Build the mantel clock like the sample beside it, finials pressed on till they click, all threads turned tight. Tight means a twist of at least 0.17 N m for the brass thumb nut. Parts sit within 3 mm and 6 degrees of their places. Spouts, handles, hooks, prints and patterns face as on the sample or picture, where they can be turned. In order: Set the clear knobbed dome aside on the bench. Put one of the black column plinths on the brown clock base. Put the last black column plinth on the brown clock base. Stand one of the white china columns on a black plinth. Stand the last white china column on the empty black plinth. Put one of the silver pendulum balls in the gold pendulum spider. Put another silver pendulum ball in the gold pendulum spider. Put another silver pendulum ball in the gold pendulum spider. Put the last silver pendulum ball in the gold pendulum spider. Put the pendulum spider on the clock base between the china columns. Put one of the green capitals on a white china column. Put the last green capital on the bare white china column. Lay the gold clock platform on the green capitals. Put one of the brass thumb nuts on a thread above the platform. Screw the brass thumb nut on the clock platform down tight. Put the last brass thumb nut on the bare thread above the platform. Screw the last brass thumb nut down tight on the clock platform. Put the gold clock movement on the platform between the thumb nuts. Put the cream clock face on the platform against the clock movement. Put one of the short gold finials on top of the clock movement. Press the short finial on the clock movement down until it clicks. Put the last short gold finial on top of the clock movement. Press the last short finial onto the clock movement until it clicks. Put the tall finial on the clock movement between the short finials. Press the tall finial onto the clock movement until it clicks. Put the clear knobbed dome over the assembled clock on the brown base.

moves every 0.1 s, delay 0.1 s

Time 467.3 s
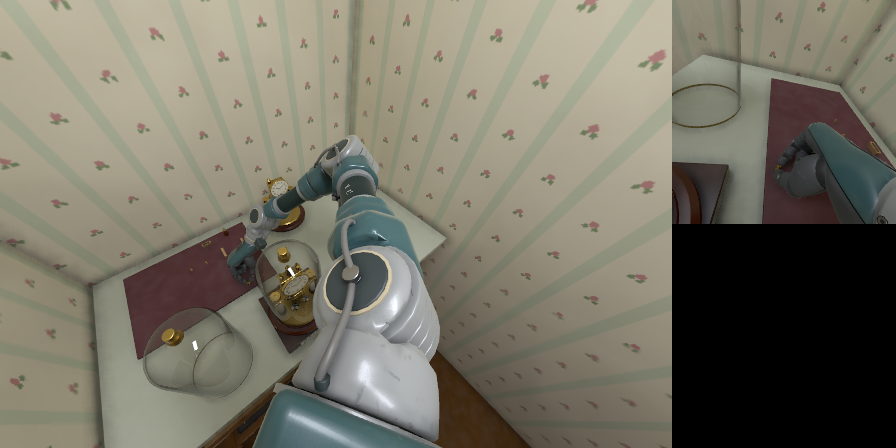C549 R420667338511594467405500469000t515538624i516558625m506544570r490540562l479539556e501570355 E427549

R501492499
R501484501m500500497r500501498l500501498
R503476510
R507471520500501500500
R509466531500506500500m500501498r500501499l500501499
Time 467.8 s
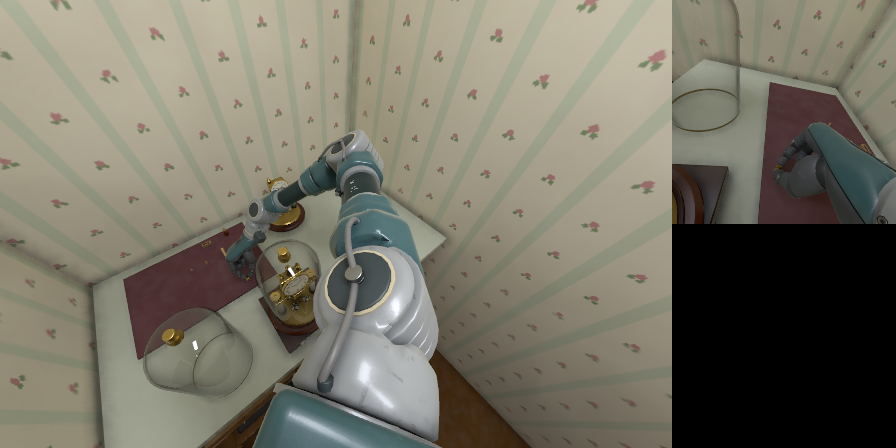C549 R421660341511594468405500469000t515538624i516558625m506544566r490541559l479540553e504568356 E427549

R511464536500511499500
R512463539500515499500
R513464539501518498500r499501499
R513467538501519498500
R511468536500519498500
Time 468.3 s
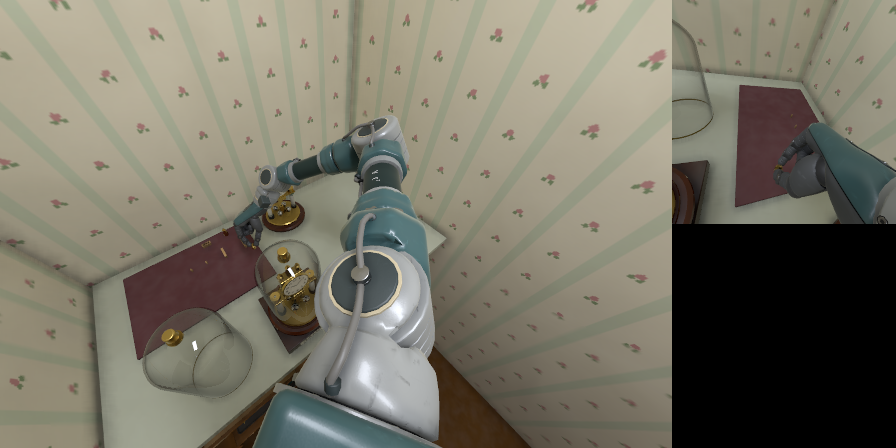C549 R426642360505594466400502492000t515538624i516558625m507545565r490542558l478541552e516560355 E427549

R511470535500518499500
R511471535500518499500
R512473535500519498500
R511473535500519498500
R511473536500519498500
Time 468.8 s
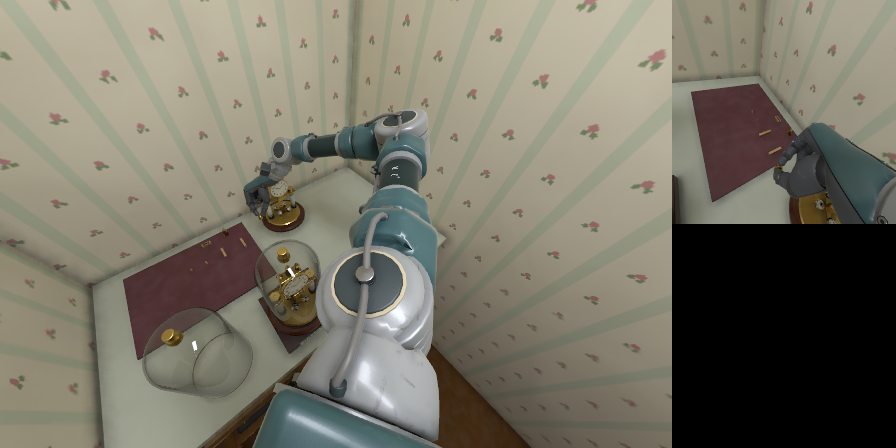C549 R431628379496594466403505525000t515538624i516558625m507545565r490542558l478541552e526556353 E427549

R511473537500519499500
R513473540500519499500
R514474542500518499500
R514475544499517499500
R513479545499515499500
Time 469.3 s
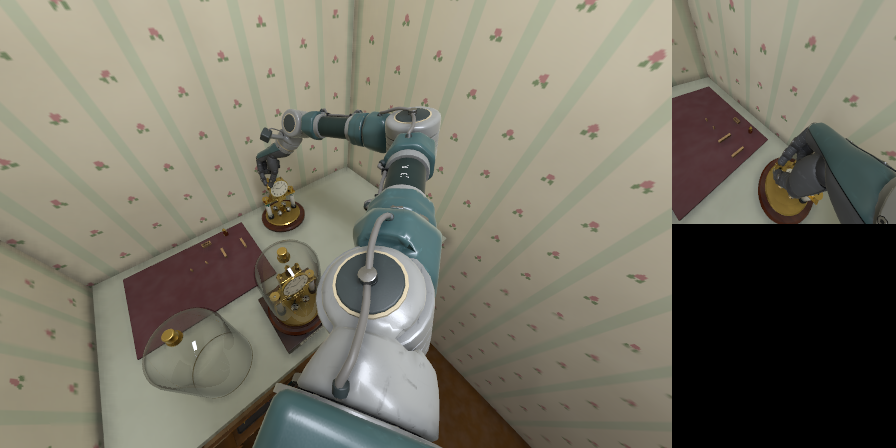C549 R437615400486594468417507555000t515538624i516558625m507545565r490542558l478541552e529554352 E427549

R512490542500511499500
R511501536501507499500
R507510523t502506498
R503513510
R502509501
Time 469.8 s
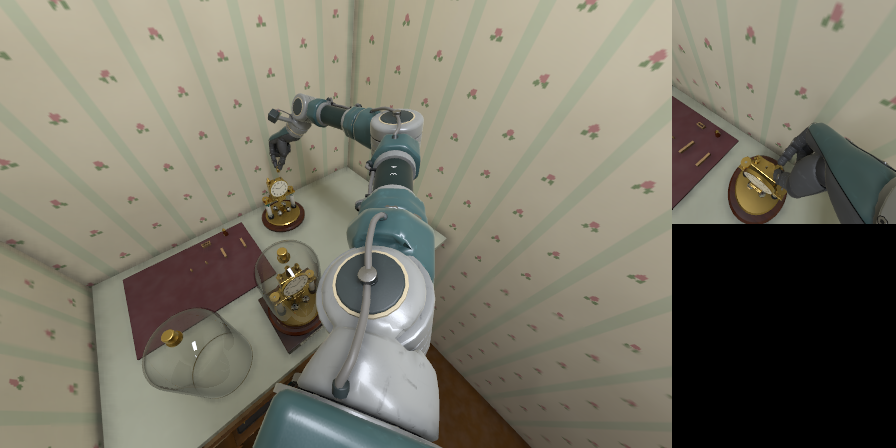C549 R442614418483594469425508566000t515538624i516558625m507545565r490542558l478541552e522555354 E427549

hold
R501499498
hold
hold
hold
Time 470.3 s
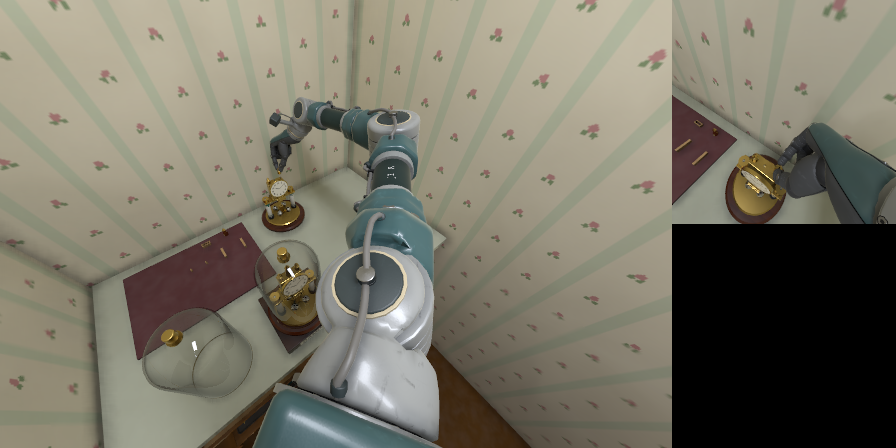C549 R442616419483594470425508566000t516537624i516558625m507545565r490542558l478541552e521556354 E427549

hold
R501498497
R501497497
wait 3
R501500498
R501502498
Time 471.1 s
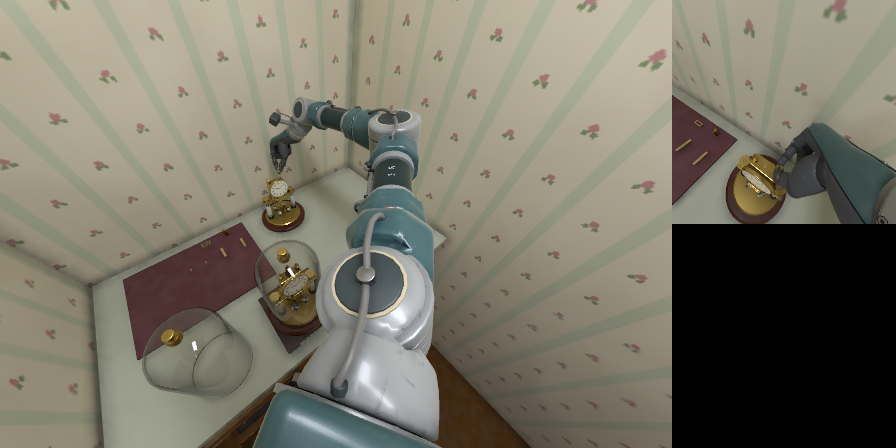C549 R442615419483594470425508566000t516537624i516558625m507545565r490542558l478541552e521556354 E427549

R501504498501500500500
R500505498
R500505498
R500505498
R501505498
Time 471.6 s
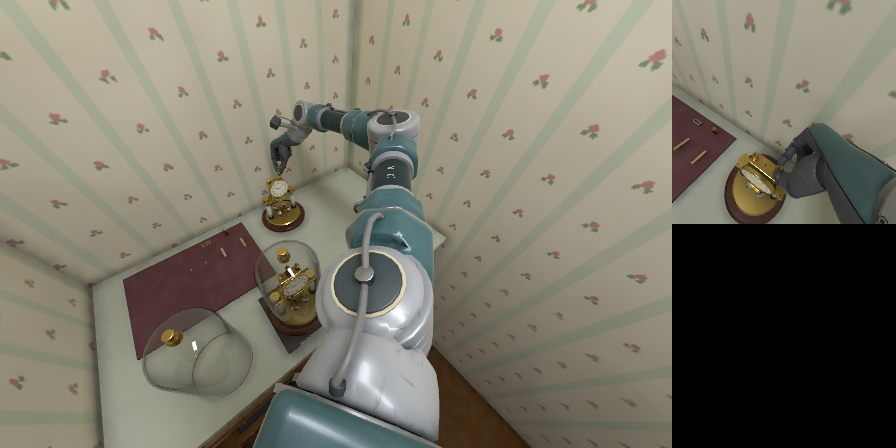C549 R442618419483594470425507566000t516537624i516558625m507545565r490542558l478541552e521556354 E427549

R501505498
R501505498
R501505498
R501504498
R501504498
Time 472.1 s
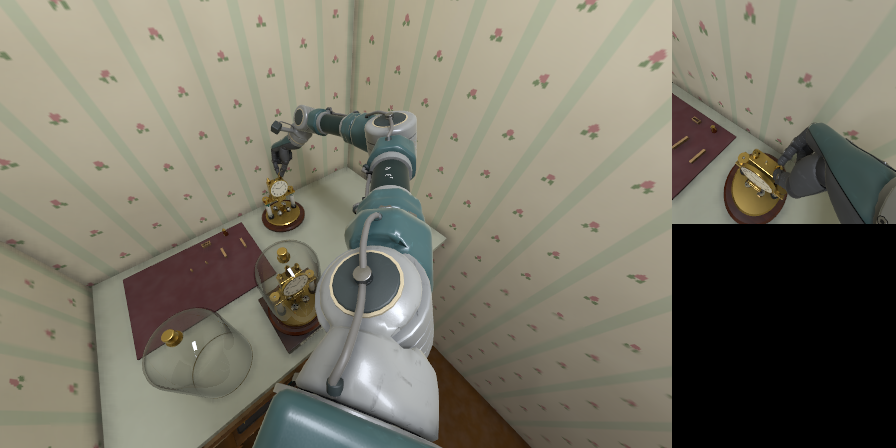C549 R442621419483594470425508566000t516537624i516558625m507545565r490542558l478541552e520557354 E427549

R501504498
hold
R500499498500500500500
hold
hold
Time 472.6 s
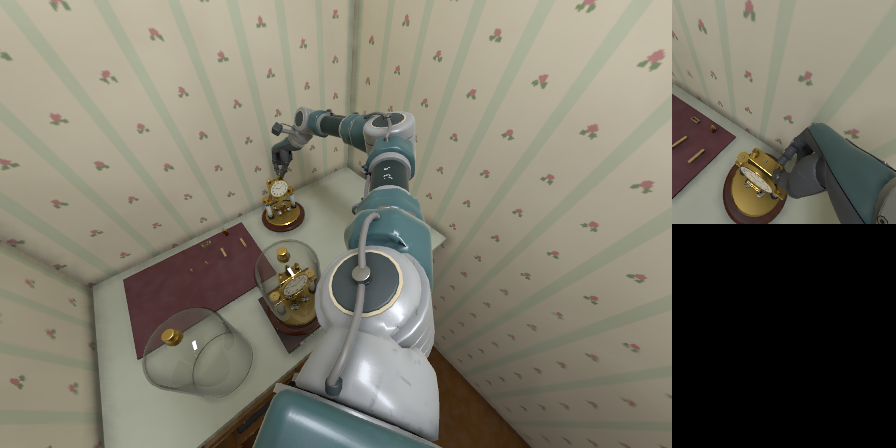C549 R441622419483594471425507566000t516537624i516557625m507545565r490542558l478541552e520557355 E427549

hold
hold
hold
Rt499504499i500497499
Rt500501500i500499500
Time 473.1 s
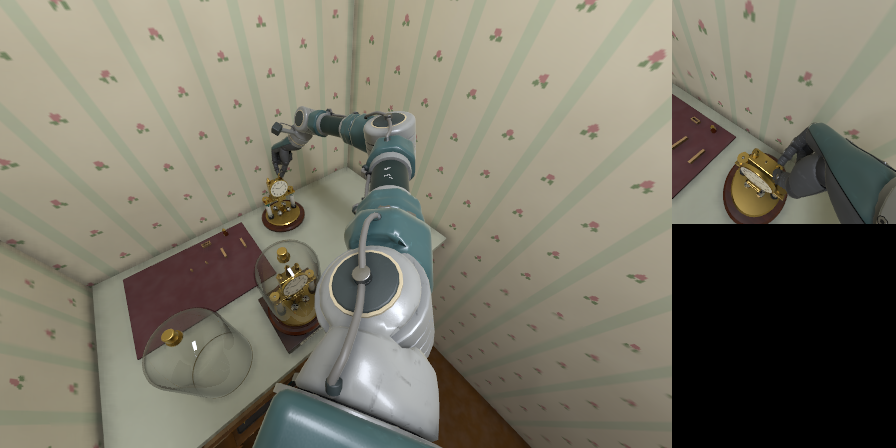C549 R441622419483594471425507566000t516537624i516558625m507545565r490542558l478541552e520557355 E427549

Rt500499500i500501500
Rt500499500i500502500
hold
hold
hold
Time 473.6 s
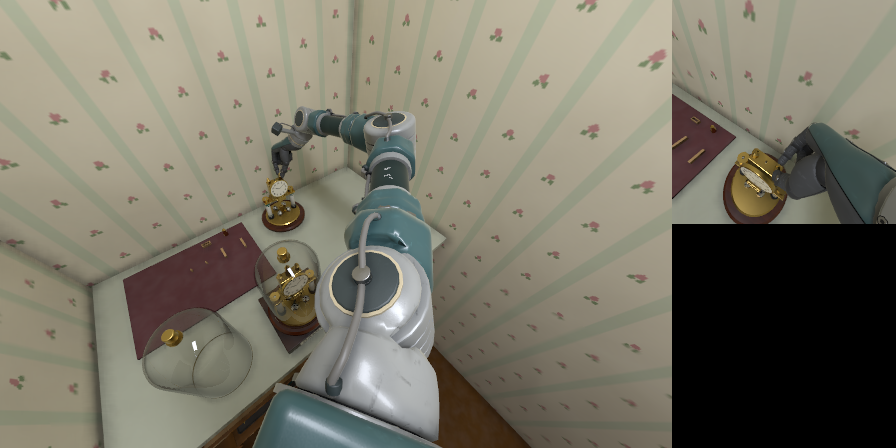C549 R442622419483594471425507566002t516535624i516559625m507545565r490542558l478541552e520557355 E427549

hold
R501498498
R501495498
R501491498
R501489497t500498500m500500502r500499502l500499501
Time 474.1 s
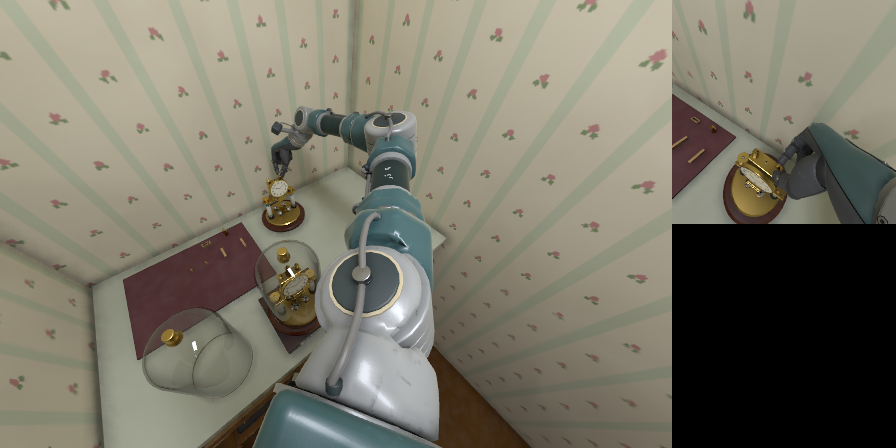C549 R442621419483594471425507566002t516535624i516560625m507545565r490542558l478541552e520557354 E427549

R501489497m500499505r500500503l500500503
Rt499497500i499501500m500500504r500500504l500499503
R500496498m500499506r500500504
Rm500499505r500500503l500500502
Rl500500502
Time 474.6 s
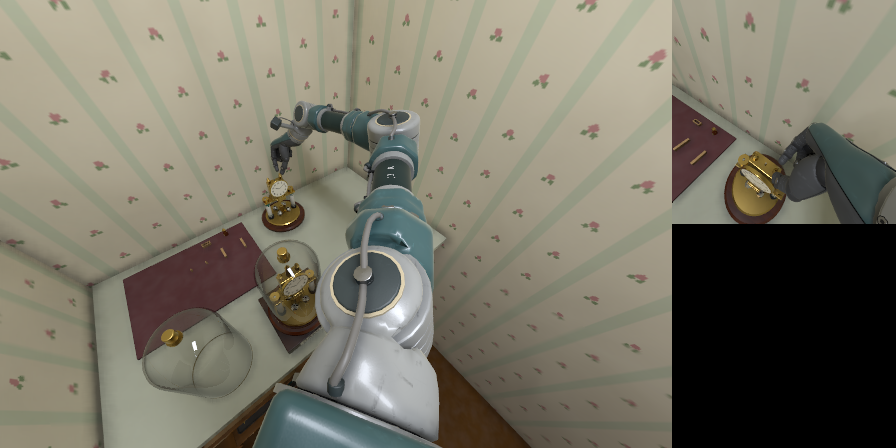C549 R442618419483594471425507566005t515533624i516561625m507544571r490542562l478540555e521556354 E427549

Rm500500502r500500502
Rl501500502
hold
R501500498r500499501
Rl500499501
Rr500499501
hold
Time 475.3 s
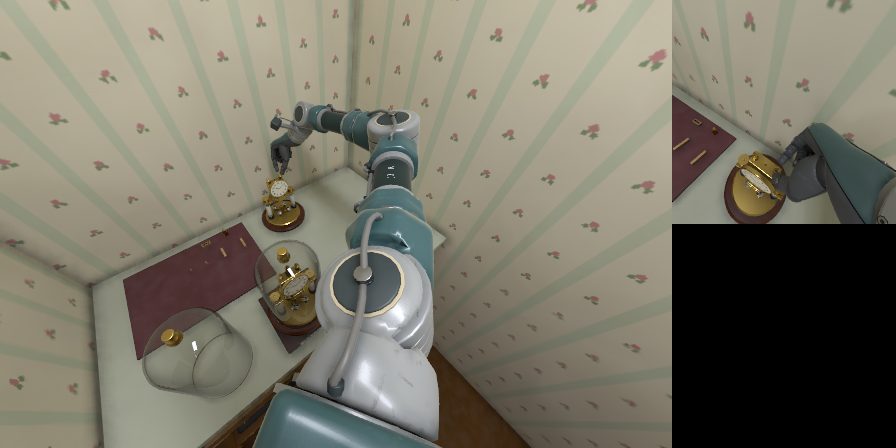C549 R442618419483594471425507566005t515532624i516561625m507543574r490541565l478540559e521556354 E427549

Rt500498500i500503500l501500501
R500498497t500492500i500508500
R500497497t500487500i500514500
R499497496t500483500i500517500
R499498494501500501500t500482500i500518500
R499498492t500482500i500517500
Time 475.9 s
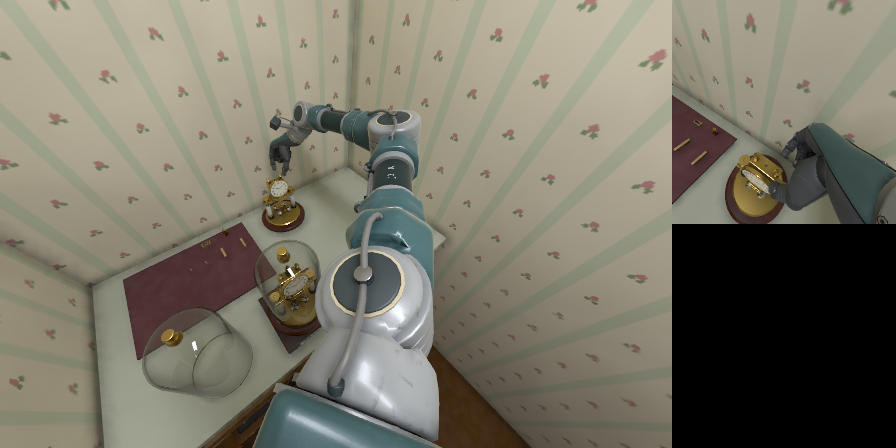C549 R441618418483594471425507566028t515518624i516577625m507543574r490540566l479539560e522556354 E427549

R499499492501501501500t500486500i500512500
R498499491501501501500t500492500
R497499490502501501500
R497498490502501501500
R498499491501501502500
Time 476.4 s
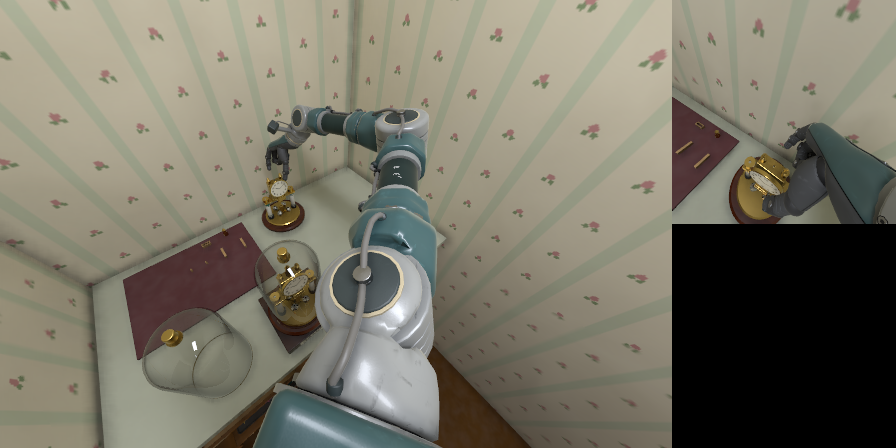C549 R440617415481594473426504567051t515501624i515592625m507543574r490540566l479539560e525555353 E427549

R498499491501500502500
R498499491501500501500
R498499492501501501500
R499499493501501501500
R500499494
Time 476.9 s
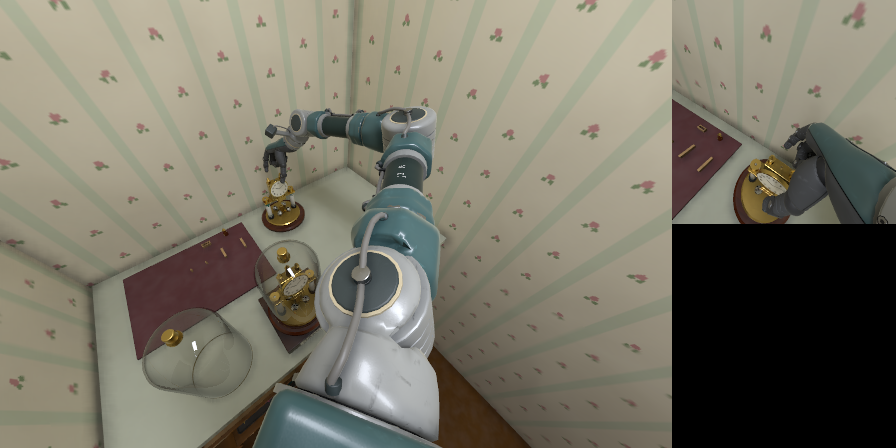C549 R438617411478594475427501568051t515501624i515592625m507543574r490540566l479539560e528554353 E427549

R500499495
R499503497
R500508498
R500513498
R501514498
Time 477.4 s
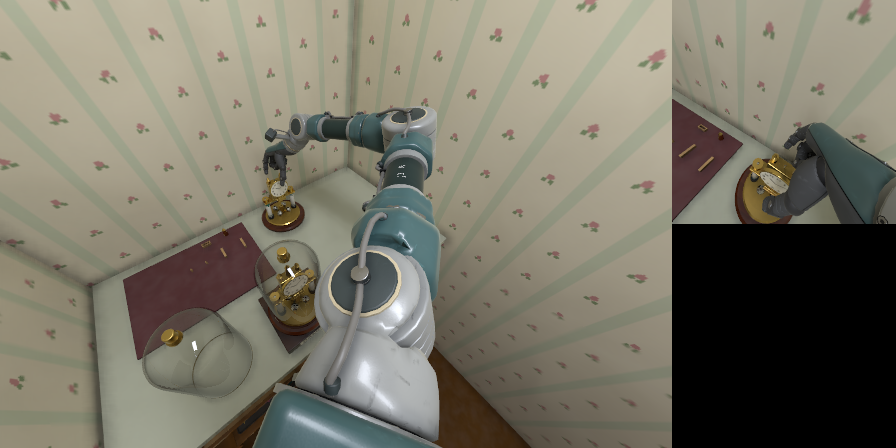C549 R438620411478594475427501568051t515501624i515592625m507543574r490540566l479539560e528554353 E427549

R501514498
R501512498
R501510498
R501508498501500500500
R500506498
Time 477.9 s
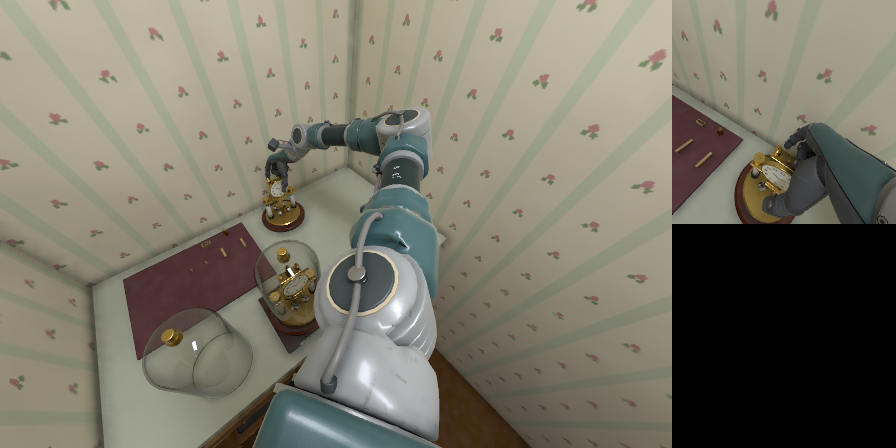C549 R438627411478594475427500568051t515501624i515592625m507543574r490540566l479539560e526555353 E427549

R500508497m499500501
R500508497
Rr500500501
Rm500501502
Rr500500502
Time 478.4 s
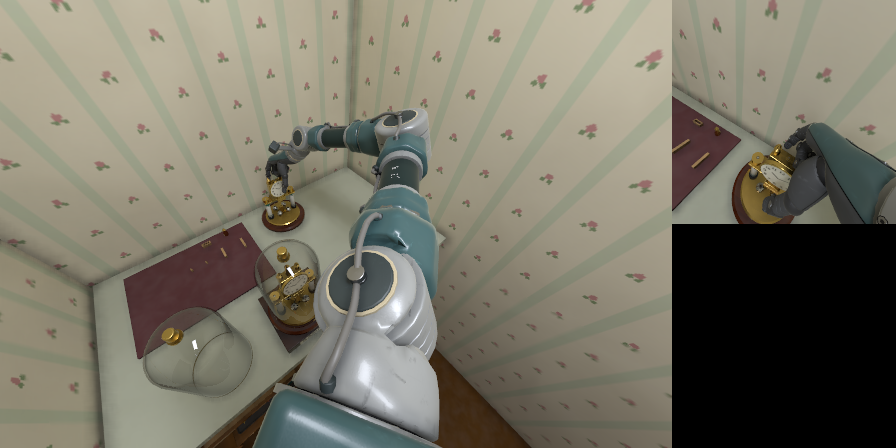C549 R438627412477595477427499568051t515501624i515592625m506543573r490540565l479539560e526555354 E427549

hold
R500507496m500501503
R500510496
R500512496r500499502
R499512496
Rm501500503
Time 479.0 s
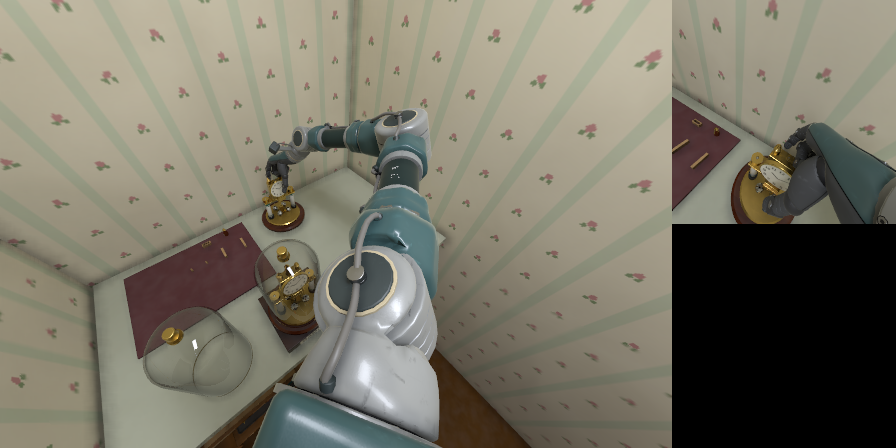C549 R438627412477595478427498569052t515501624i515592625m506544573r490540566l479539560e525555354 E427549

hold
R500512496m501500504r500500502
hold
hold
hold
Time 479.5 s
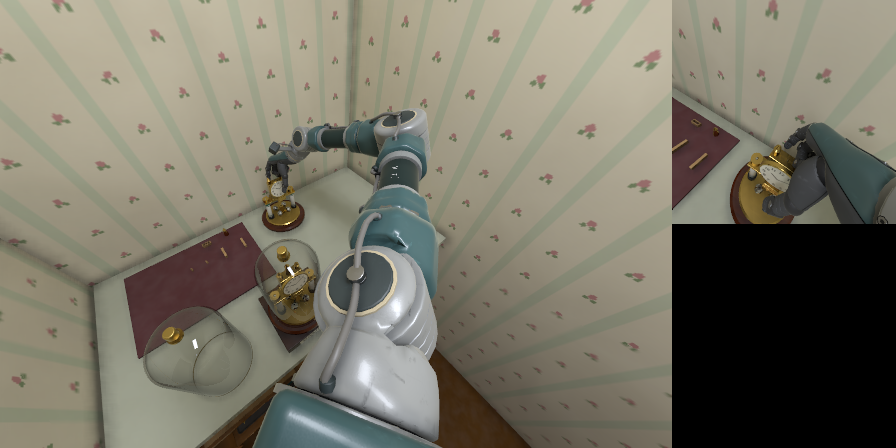C549 R438628413477595479427497569051t515501624i515592625m507543574r490540566l479539560e525556355 E427549

R500515495m499501503
R500517495r500501502
hold
R500517495m500501504r499501503
Rr499500503
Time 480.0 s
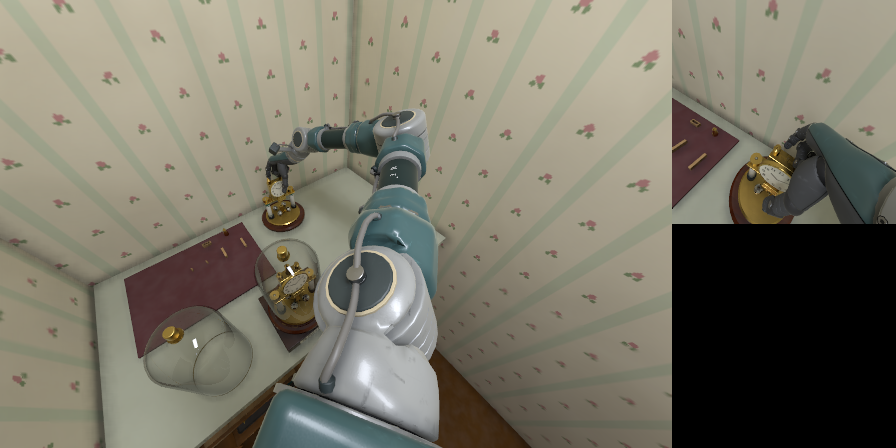C549 R437628413476595479427497569051t515501624i515592625m506543573r491540565l479539560e525556355 E427549

R500517494
hold
R500518494
R500521494
R500522494r500500504
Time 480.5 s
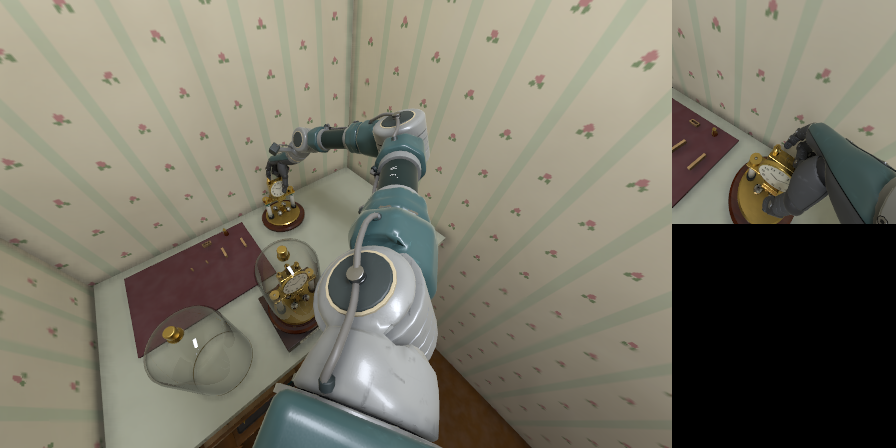C549 R437628414476595480427496569051t515501624i515592625m506543573r490540565l479539560e524556356 E427549

hold
R500522494m500501505
hold
hold
R500514494t500505500i500493500m500501502r500500502
R500504494t500511500i500487500m500501501r500500501
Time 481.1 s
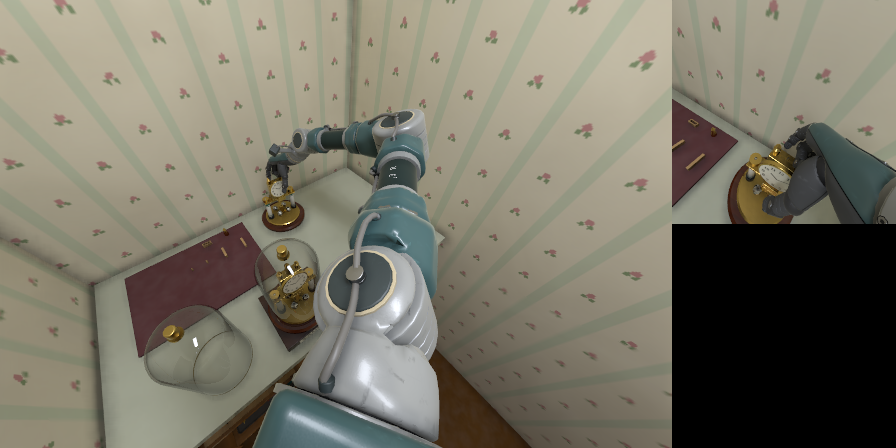C549 R437628414476595481428495569051t515501624i515592625m506543573r490540565l479539560e524556356 E427549

R500488495t500512500i500486500
R497473494t500511500i500494500
R484469489497500500500t500499500i500499500
R470480482498501499500t500503500i500495500m500500499r500500499l500500499
R458503479499502496500t500505500i500492500m500500497r500500497l500500497
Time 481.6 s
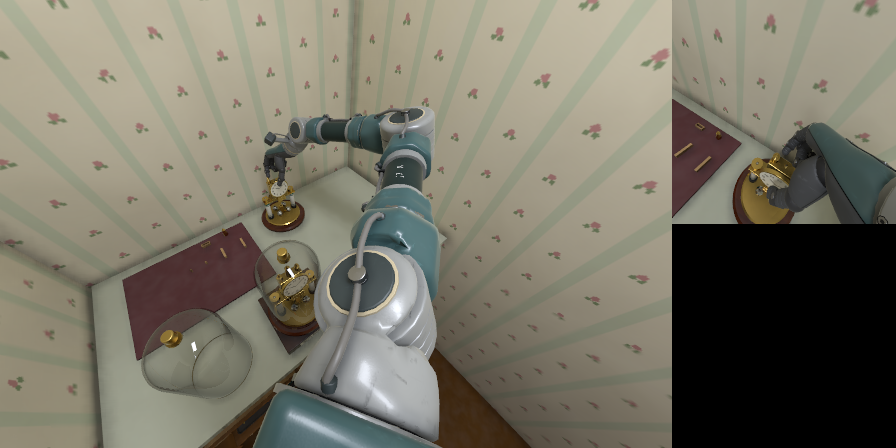C549 R436620410478595476427500568032t515514625i515579625m506544574r490540566l479539560e527554352 E427549

R453521480499503495500t500504500i500496500m500499500r500500501l500499500
R453532481500504494500t500504500m500500501r500500501l500500501
R456535481501505494500t500503500i500497500l500500501e458514504
R457535480503505496500t500501500i499500500e457512502
R458535480505505497500t500503500i500498500e458514499
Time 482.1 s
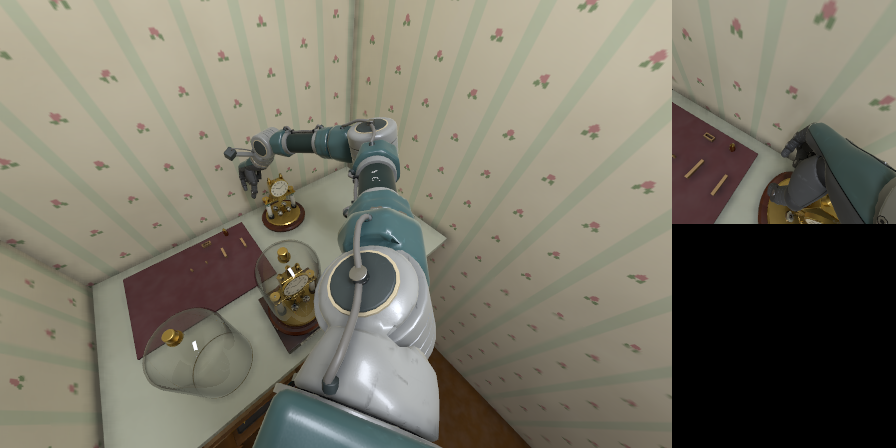C549 R414630401485596476431507572025t515518625i515574625m506544574r490540566l478539560e510561356 E427549

R459537480506505499500t500501500i500502500
R460537481505505500500
R463535483504503501500
R467530485504502502500t500499500
R476523488
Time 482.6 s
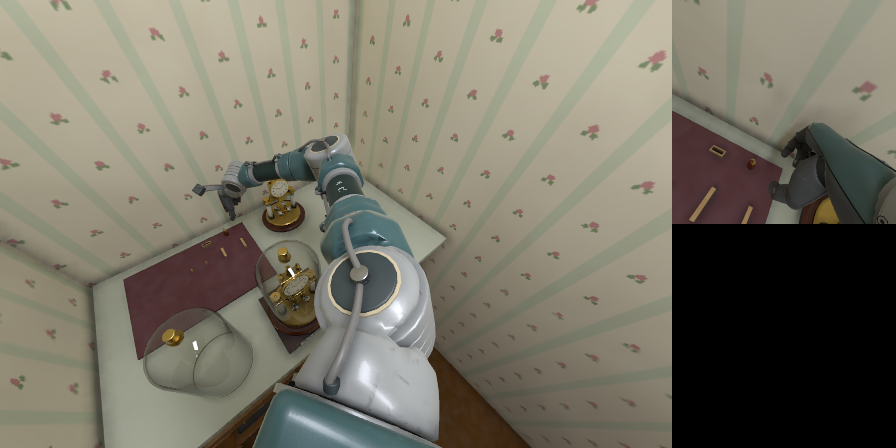C549 R393649392485598485437503578024t515520625i515574625m506544574r490540566l478539559e490569354 E427549

R484515491
R493508495
hold
hold
hold
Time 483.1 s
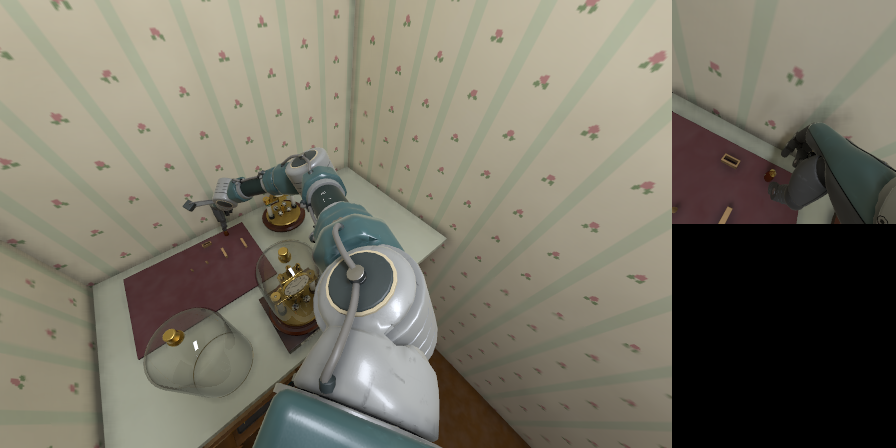C549 R385657389484598487438500578025t515519625i515574625m506544574r490540566l478539559e482575351 E427549

hold
hold
R500503498t500506500i500496500
R499508497
R499513497i500496500
R500516497t500505500i500496500
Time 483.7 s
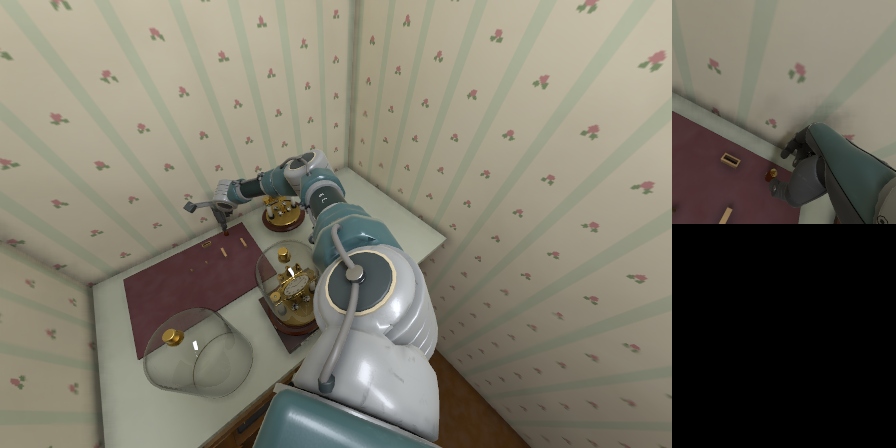C549 R385659389484598487438500578018t515524625i516571625m506544574r490540566l478539559e481575351 E427549

R501515498i500496500
R501511498i500496500
R501506498t500502499i500498499
Rt500507498i500494499m500500498r500501498l501500498
Rt500501500i499500500m500499500r500501500l501500500
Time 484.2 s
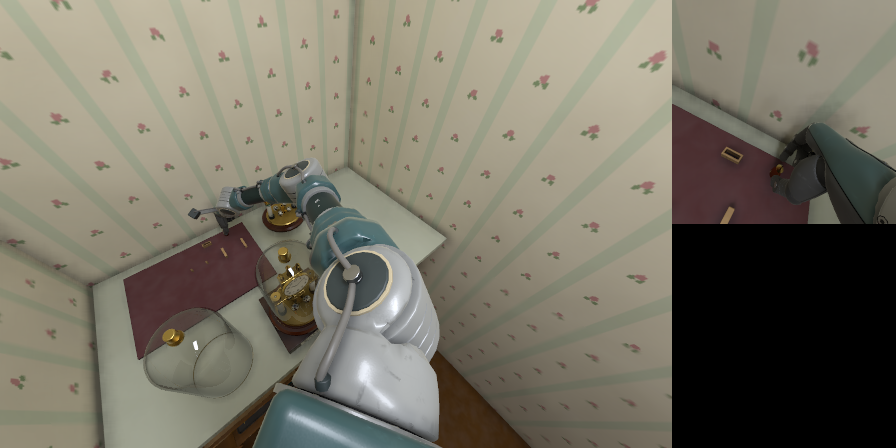C549 R385665389484598487438500578011t515529624i516566625m506544574r490540566l478539559e478579349 E427549

Rt500503500i500497500m500500499r500500499l500500499
Rt500498501i500501501m500500501r500500501l500500501
Rt500503501i500497501
Rt500503500i500497500
Rt500505500i500494500m500500501
Rt499505500i500494500
Ri500495500
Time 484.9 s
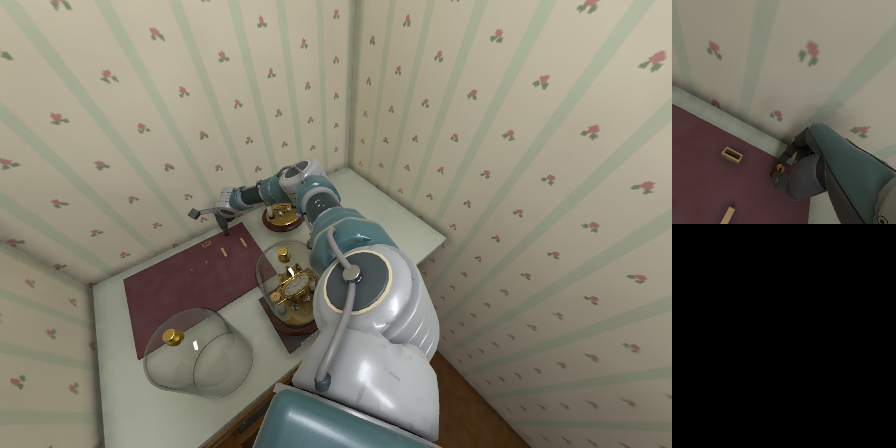C549 R385665389484598487438500578004t515534624i516561625m506543574r490540566l479539559e478579349 E427549

Rt500499500i501496500
Rt501504498i501495498m500500499
Rt501508497i501493497m500500497r500500497l500500497
Rt501509497
Rt501509498i501494498m500500497r500500497l501500497
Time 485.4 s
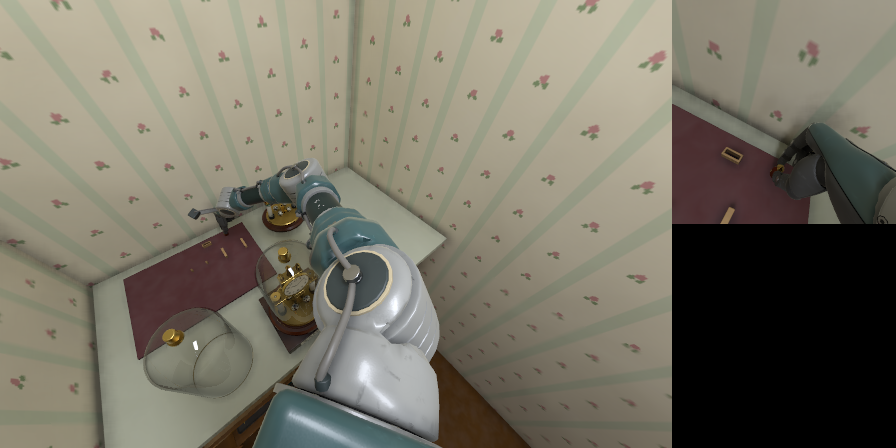C549 R385665389484598487438500578000t515535624i516557625m506544573r490540565l479539559e478579349 E427549

Rm500500497r500500497l501501498
Ri501493498m500500497l501501498
R502497498t501507498m500500497r500500497l500500498
R502491498m500500497l500500498e500494502
R503484499
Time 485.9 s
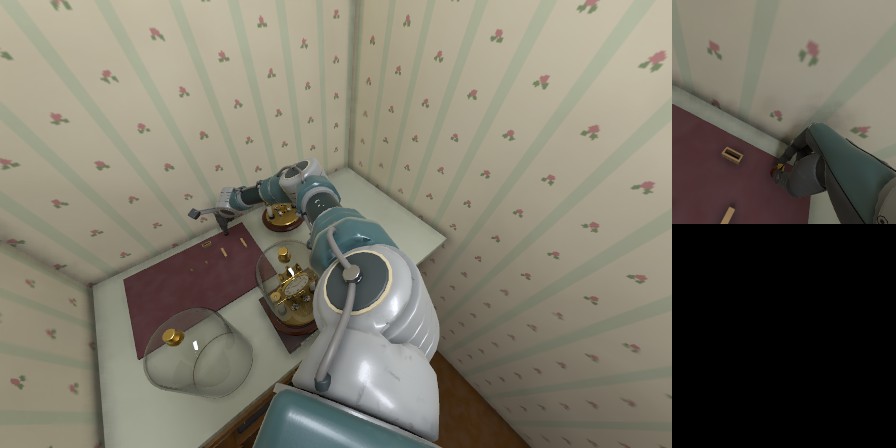C549 R385665389484598487438500578000t515537624i516558625m506544569r490540560l479540555e478579349 E427549

R509475502m500500497r499501498l500501499
R517469505
R525463509
R529460511
R531459512501500500500m500501499r500501499l500500499
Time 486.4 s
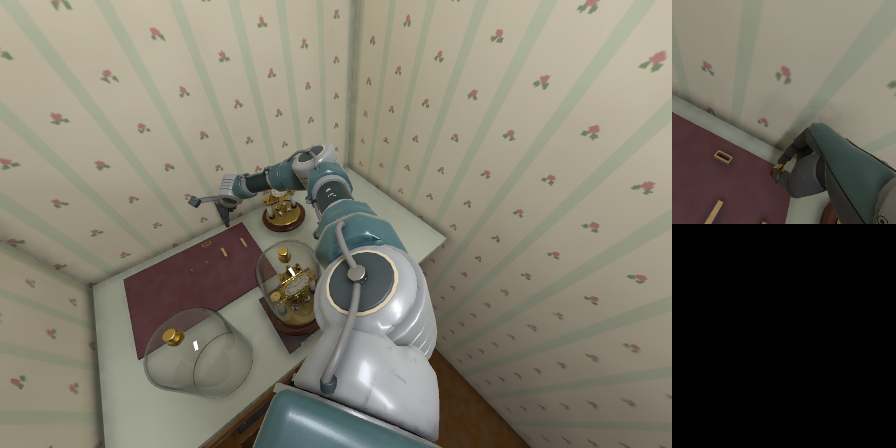C549 R390653391484598487438500578000t515537624i516558625m506544565r490541558l478541553e487571353 E427549

R531458512
R533459513
R533460514
R534461514501500500500
R534462514
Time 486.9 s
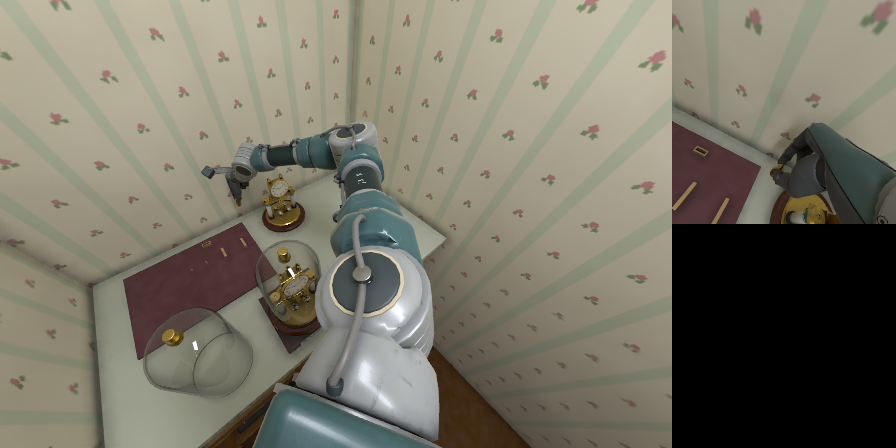C549 R406632399484598488438499578000t515537624i516558625m506545564r490542557l478541552e505562356 E427549

R536463515
R536464516
R538467517501500500500
R538472517
R536484516
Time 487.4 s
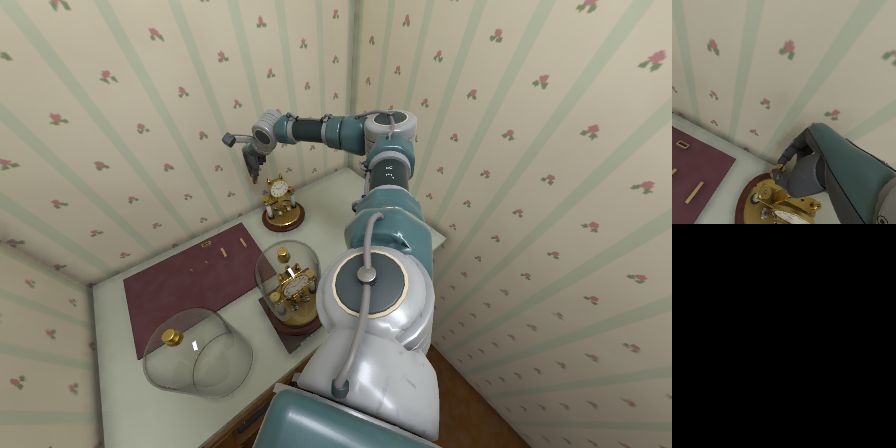C549 R424614408484598490438498579000t515537624i516558625m506545564r490542557l478541552e521556354 E427549

R531496513
R521508508
R510513503
R502510499
hold
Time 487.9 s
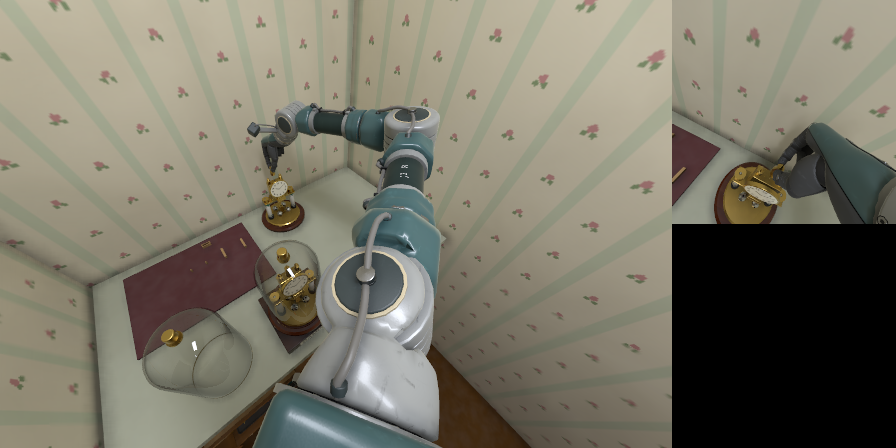C549 R436613415484598490438498579000t515537624i516558625m506545564r490542557l478541552e528554353 E427549

hold
hold
hold
R502501498502500501500
R502503498502500502500
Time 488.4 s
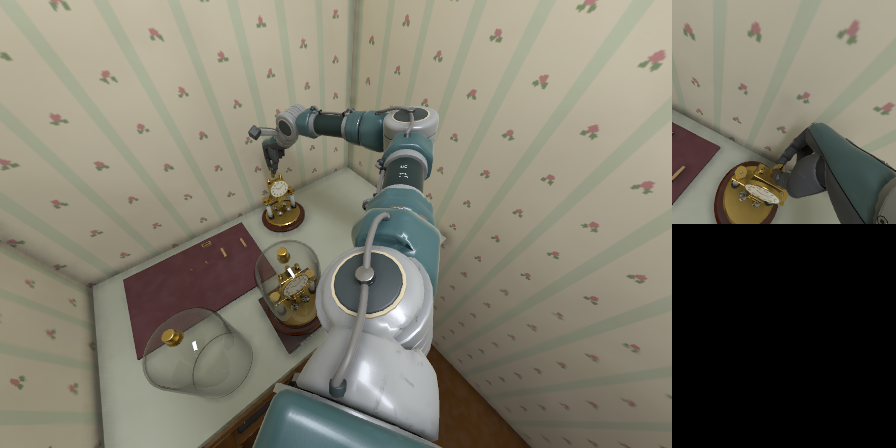C549 R436614415484598490438497579000t515537624i516558625m506545564r490542557l478541552e528554353 E427549

R502504497
R501504498
R500504498501500500500
R500505498
R501505498
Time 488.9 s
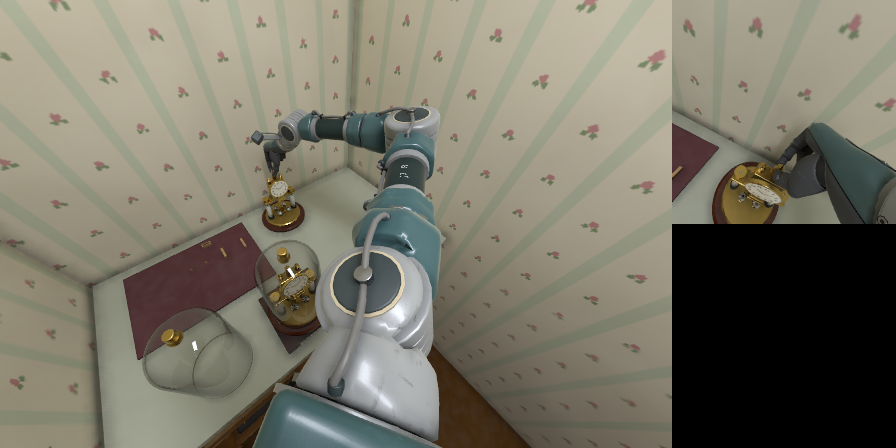C549 R437617415482598492438495578000t515537624i516558625m506545564r490542557l478541552e529554352 E427549

R501505498
R501505498
R500505498
R500505499
R501505498
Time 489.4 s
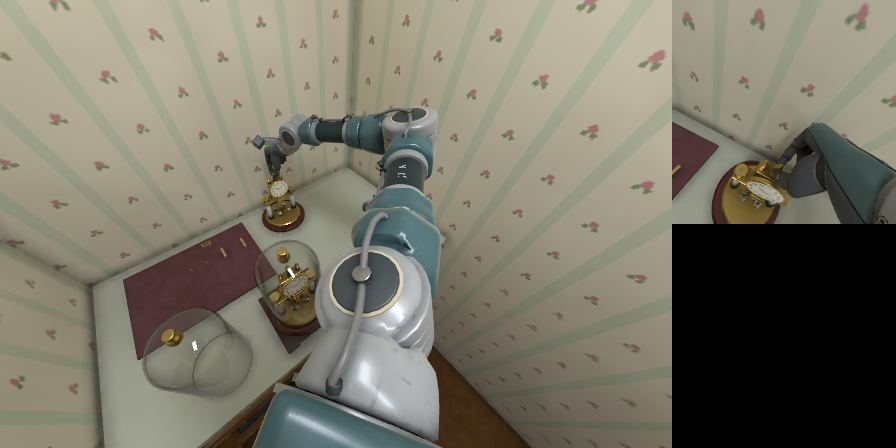C549 R437620415482598493438495578000t515537624i516557625m506545564r490542557l478541552e528554353 E427549

R501504498
R500499499
R500499499
hold
hold
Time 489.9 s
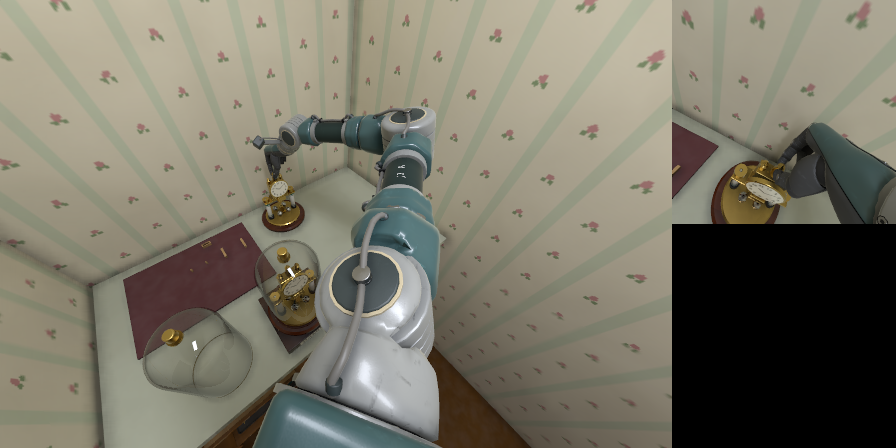C549 R436620415482598492438495578000t516537624i516557625m506545564r490542557l478541552e528554353 E427549

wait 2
Rt500505499i500495499
Rt500502500i500498500
R501500497t500499500i500501500
Rt500499500
R501500498t500498499i500502499
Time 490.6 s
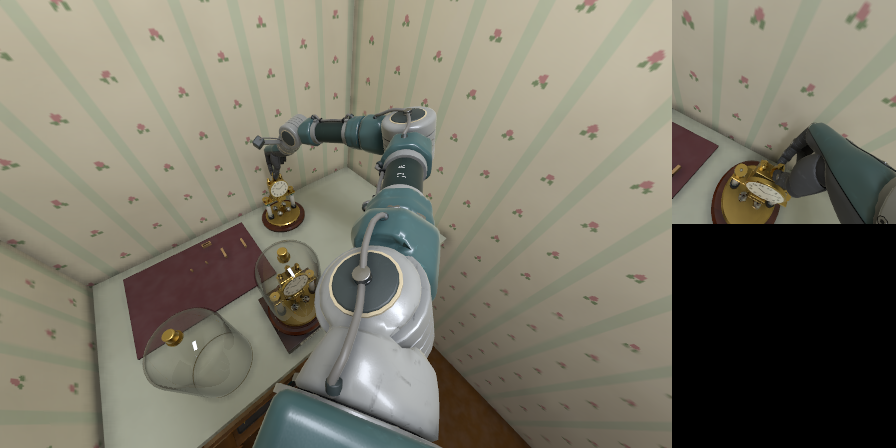C549 R437620415482598493438495578000t515536625i516558626m506545564r490542557l478541552e528554353 E427549

Rt500497500i499503500
hold
Rt500498500m500500502r500500501l500500501
Ri500501500m500499505r500500502l500500503
Rt500499500m500500504r500499506l500499503
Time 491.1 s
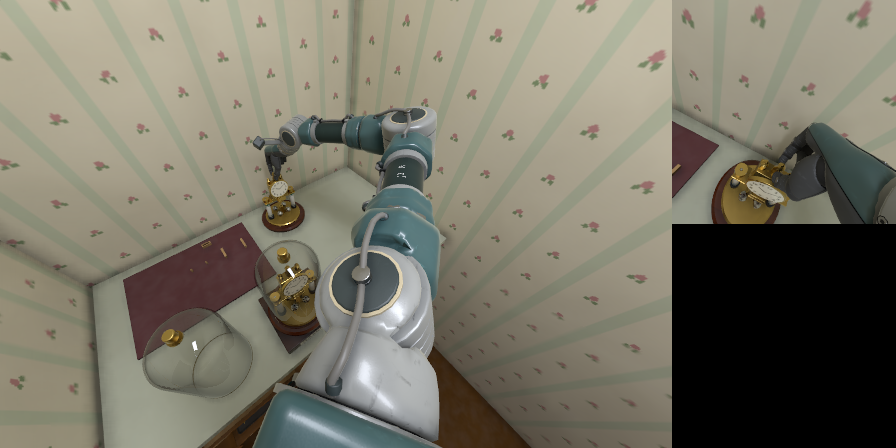C549 R437620415482598492438495578005t515533624i515561625m506545565r490542557l478541552e528554353 E427549

R500498498m500499506l501498504
R500496498m500499505r500500504l501498503
R500493498r500500502l501499503
R501489498m500500502r500500502
R501488498m500500502l500500502
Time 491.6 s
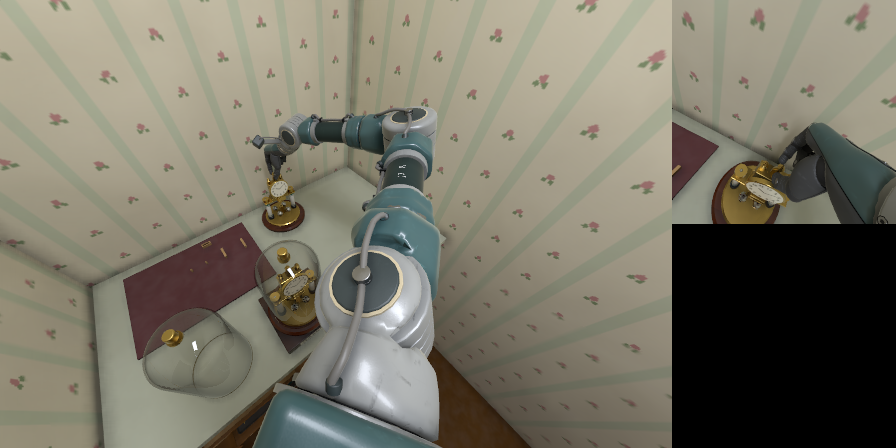C549 R437619415482598493438495578005t515532624i516562625m507543573r490541564l479539557e528554353 E427549

Rr500500502
Rr500499501
R501499498
hold
Rt500497500i500503500
R500499497t500491500i500509500
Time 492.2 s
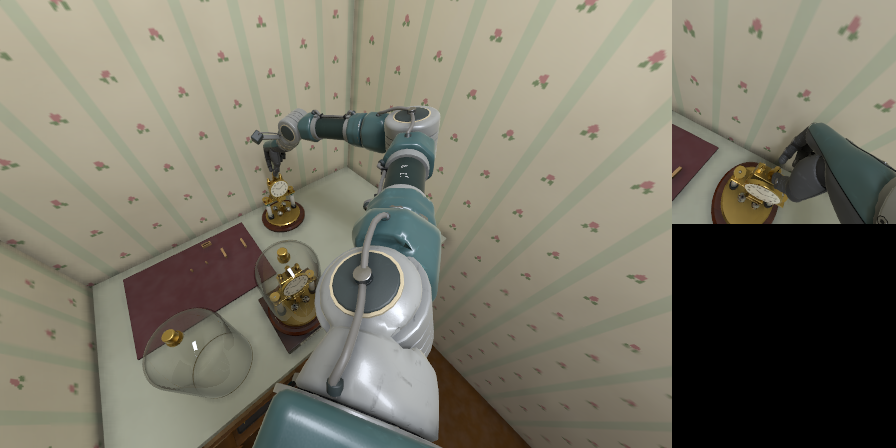C549 R437616415482598493438495578005t515532624i516562625m507543574r490540566l478539559e529553352 E427549

R499499496500501500500t500486500i500514500
R498499495499502500500t500483500i499517500
R497499494499502500500t500482500i499517500
R497499493499502500500i500512500
R497499492499503499500
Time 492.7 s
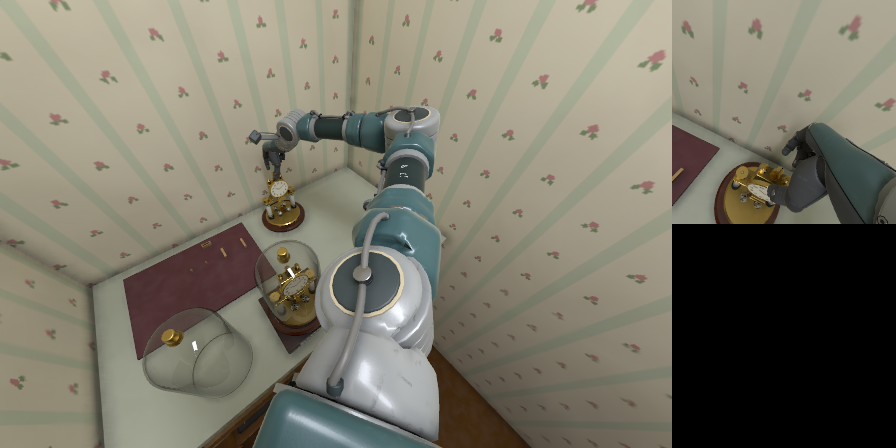C549 R436616414482598492440496580033t515514624i515581626m507543575r490540566l478539559e529554352 E427549

R496499492498504499500i500502500
R496499492498504500500
R496499492499504500500
R497499492499504499500
R497499492499503500500
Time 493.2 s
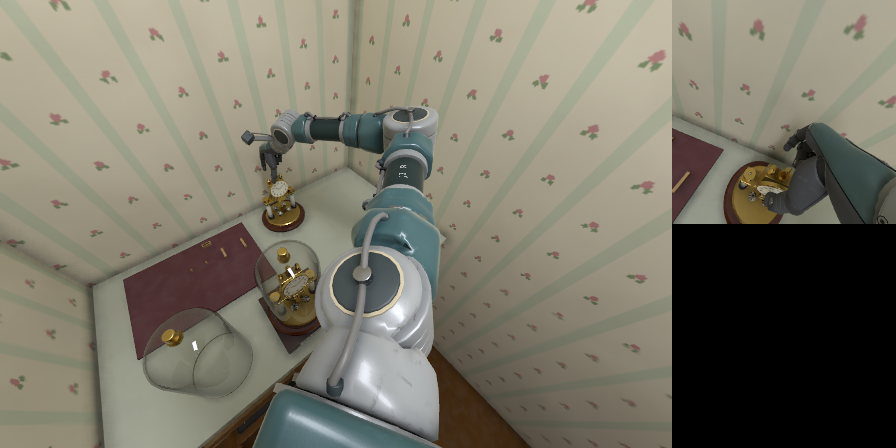C549 R434616411482598491445498583044t515506624i515587626m507543575r490540566l478539559e528554353 E427549

R497499493499502500500
R498499495499502500500
R499500496
R500505497
R501512498
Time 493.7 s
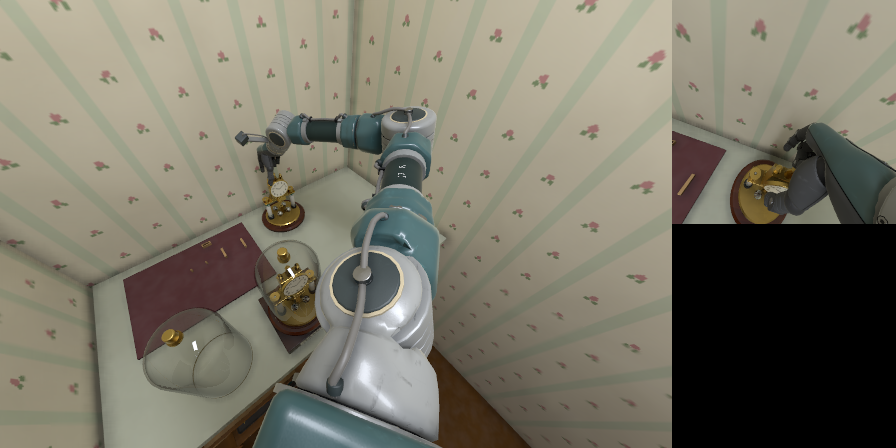C549 R432616409482598489448500586044t515506624i515587626m507543575r490540566l478539559e527554353 E427549

R501516499
R501517499
R501514498
R500510497
R500508498
